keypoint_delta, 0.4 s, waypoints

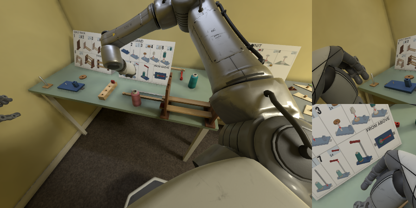R -197 365 603, -51 71 49, 84 29 45, 13, tips 15 30 134, 16 71 135, 7 47 80, -11 44 71. L -553 311 268, -7 73 68, 59 58 -56, 45, tips 14 -20 134, 25 -81 135, 7 -81 135, -11 -82 132. Base. Head -30 47. Camera 515, 0 73 68, 100 0 0

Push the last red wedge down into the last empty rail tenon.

R447535565469491449444481467t500500500i500500500m500500500r500500499 L500500500502503498497498503t500500500i500500500m500499500 B500500500
